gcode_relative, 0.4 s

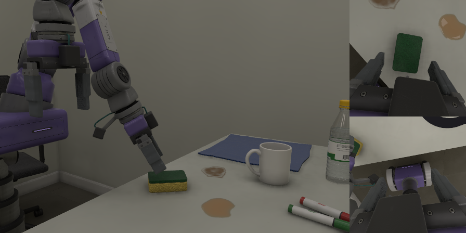R 459 -56 227, 0 0 -100, 0 -100 0, 94. L 527 159 73, 35 31 -88, 66 -75 0, 94. Camera 963 -408 312, -55 81 -18, 83 56 0

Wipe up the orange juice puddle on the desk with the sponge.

T2 G91 G1 X15.7 Y13.5 Z-39.6 A-0.2 B-0.1 C0.4 S54.0
